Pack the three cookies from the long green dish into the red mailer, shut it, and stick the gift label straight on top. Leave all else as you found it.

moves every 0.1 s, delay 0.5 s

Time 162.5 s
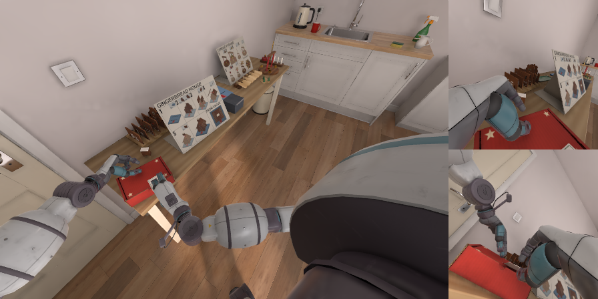C549 R434657342452556567468417546015t521541653i530576654m505576654e584645305 L397659367555572542546516413013t521464653i523418655m509445593e366608209

R476494513497501501500 L473490464501514511500t503501500
R475492514497501501500 L473487465501515511500
R477493513497501501500 L476488468501514510500
R481496510497500500500 L482491474500511508500
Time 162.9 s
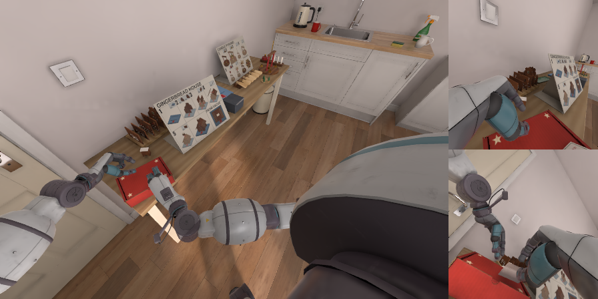C549 R431648344452556567468417546015t521541653i530576654m505576654e582645307 L394652362553575540539520410013t518465653i523418655m509445593e362603206

R487497507498500500500 L489495483500507505500
L495498493
R499500501
R500500500
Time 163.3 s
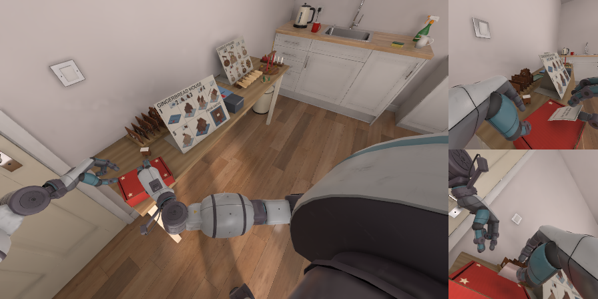C549 R421645349452558566470419550015t521541653i530576654m505576654e572646309 L383647347546583532517527405014t521466653i523418655m509445593e354588196

hold
hold
L500501499
R501500499 L500502499
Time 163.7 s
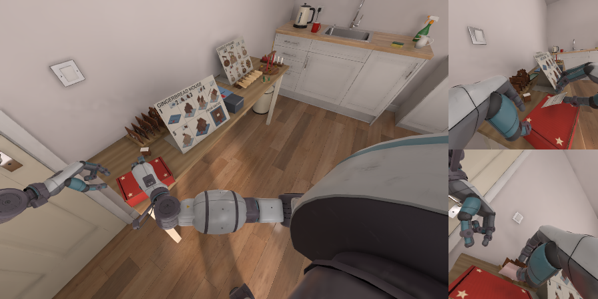C549 R417644352452560564470420552015t521541653i530576654m505576654e566647310 L378645341543586528507528404014t521466653i523418655m509445593e354586190

R501500498
R500501499e500498502
hold
hold
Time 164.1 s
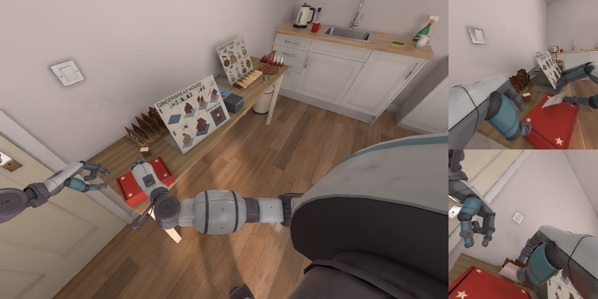C549 R417644351452560564470420552015t521541653i530576654m505576654e566647310 L378645341543586528507528404014t521466653i523418655m509445593e354586190

Rt500499501
hold
L499500500
hold
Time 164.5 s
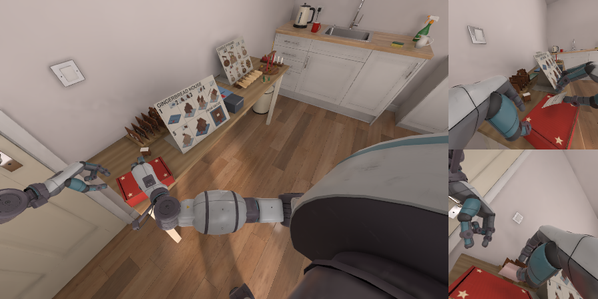C549 R416644351452560564470420552015t521541653i530576654m505576654e566647310 L378645341543586528507528404014t521466653i523418655m509445593e354587190

Rt500501499
hold
hold
hold
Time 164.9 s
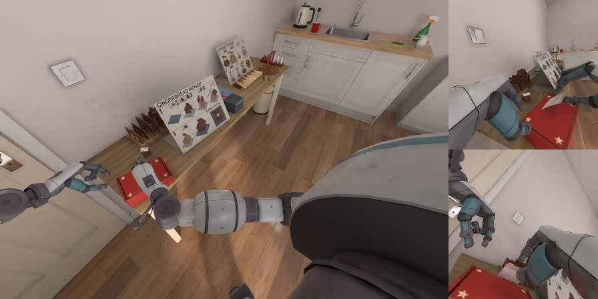C549 R416644351452560564470420552016t521540654i530576654m505576654e566647311 L378645341543586528507528404014t521466653i523418655m509445593e354587190

hold
Lt502499500i499497500
Lt527491499i499482501m499503511
Lt554465486i503442492m497473550
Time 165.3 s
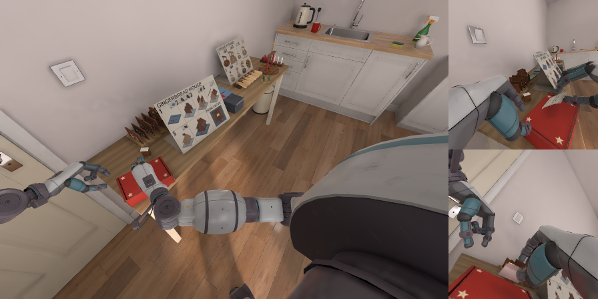C549 R416644351452560564470420552015t521541653i530576654m505576654e566647311 L378645341543586528507528404014t521466653i523418655m509445593e354587190

Lt560443467i509425478m495411558
Lt536429450i512431467m498373522
Lt502437449i511461473m501397487
Rt500499501 Lt484459468i507483485
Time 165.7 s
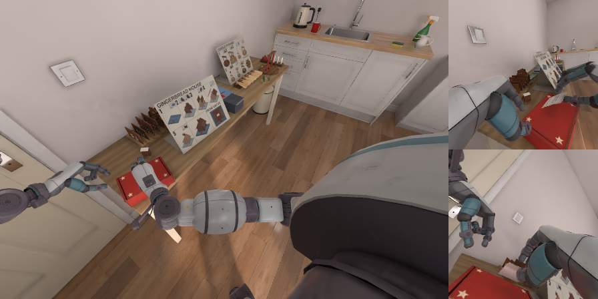C549 R416644351452560564470420552015t521541653i530576654m505576654e566647311 L378645341543586528507528404015t523466653i523416655m509446594e354587190

Lt487483486i503497498m501489491
Lt494503504i495520518m499518512
Lt495523515i488560535m499571522
Rt500501499 Lt484540517i489596530m501615489
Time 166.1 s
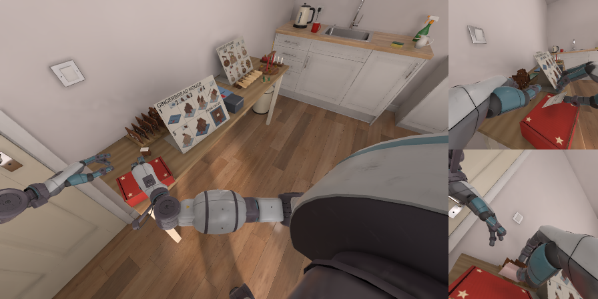C549 R416644351452560564470420552015t521541653i530576654m505576654e566647311 L378645341543586528507528404043t591401614i532334631m504342649e354587190

Lt469552506i495589512m503602448
Lt464547495i500553499m502555440
Lt474532492
Lt486517497i500505499
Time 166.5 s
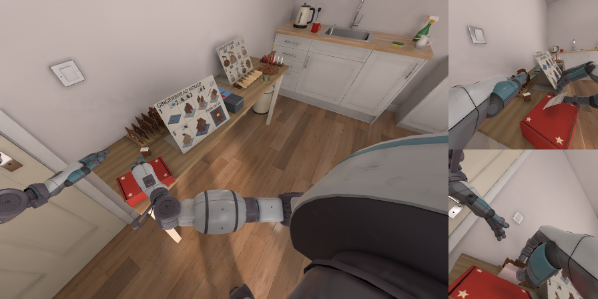C549 R416644351452560564470420552016t521539654i530576654m505576654e566647311 L378645341543586528507528404024t574377596i533337634m506329641e354587190

Lt493505496
Lt497503497
R499502501 L502501502501501501500t498502498i500503499
R495507504 L507504506503504501500t498501498i501504499
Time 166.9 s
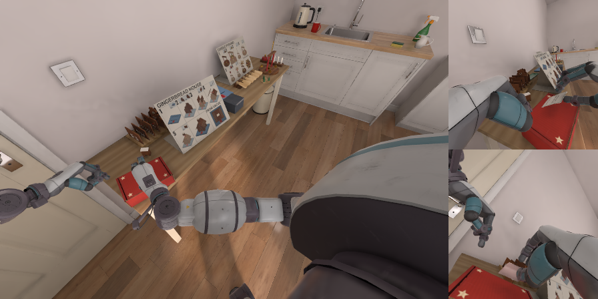C549 R416644351452560564470420552015t521541653i530576654m505576654e566647311 L378645341543586528507528404000t542434606i525433656m508445598e354587190

R493511507t500499501 L514508511506507501500i501504499
R493513507 L521511516510510501500
R495513505 L524513520512511502500
R498513501t500501500 L526514521512512502500
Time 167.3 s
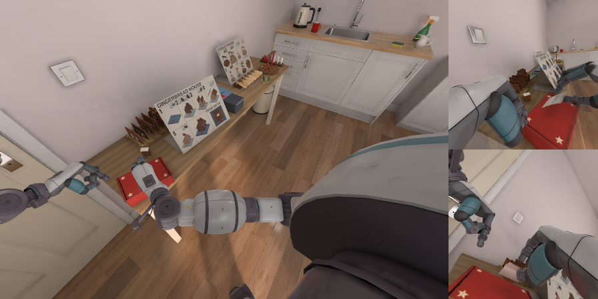C549 R416644351452560564470420552015t521540653i530576654m505576654e566647311 L378645341543586528507528404000t531445601i525435655m508446593e354587190

R501511499 L526515521512511502500e523536522
R502510498 L525515519510508501500
R502510497e503500500 L523514518507504500500
R503509496 L522514516506503499500
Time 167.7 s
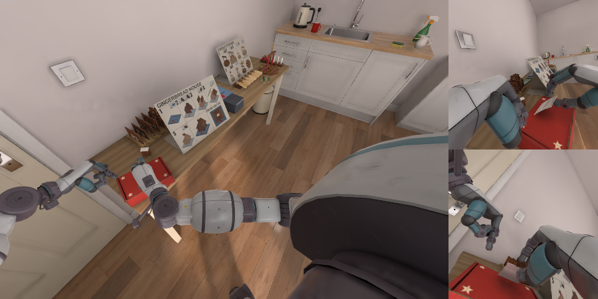C549 R414649354452560564470420552016t521539654i530576654m505576654e564647310 L385649347545583532495538408000t529445600i526439654m508446593e358595193

R503507496 L519514512505502500500
R501504498 L513514508
L507511504
hold
